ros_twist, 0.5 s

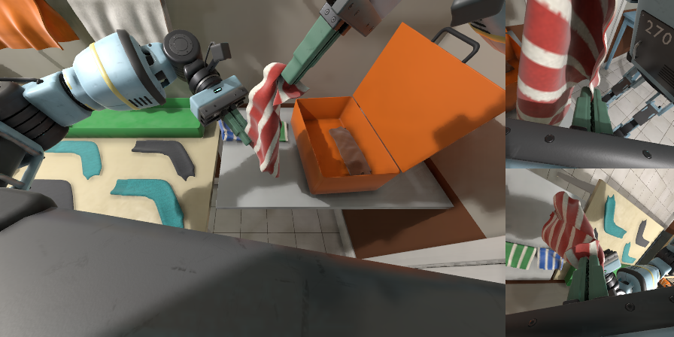R 427 -7 1177, -6 50 -86, -75 55 37, 2. L 424 61 1037, -53 -71 -45, -80 60 -1, 2. Base. Head 9 57. Camera 181 11 1302, 53 9 -84, 16 -99 0

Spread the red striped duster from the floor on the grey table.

right_twist: {linear: {x: -0.004, y: 0.021, z: -0.017}, angular: {x: -0.10, y: 0.02, z: -0.15}}
right_gripper: {position: 0.000}
left_twist: {linear: {x: 0.038, y: 0.024, z: 0.013}, angular: {x: 0.13, y: -0.11, z: -0.13}}
left_gripper: {position: 0.000}
cmd_vel: {linear: {x: 0.000, y: 0.000}, angular: {z: 0.000}}
head: {pan: 0.00, tilt: 0.00}
